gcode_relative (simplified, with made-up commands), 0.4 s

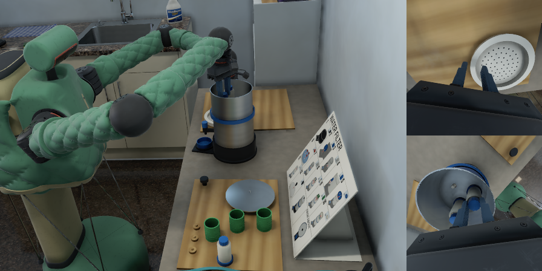R 730 -32 283, 0 0 -100, -69 -72 0, 26. L 728 315 70, 0 0 -100, -42 -91 0, 32. Base. Camera 832 -1430 984, -12 84 -53, 99 9 -8

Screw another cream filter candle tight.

T1 G91 G1 X0.2 Y0.2 Z-3.7 A-0.1 B0.0 C-21.8 S16.7
T2 G91 G1 X-0.4 Y-0.1 Z0.4
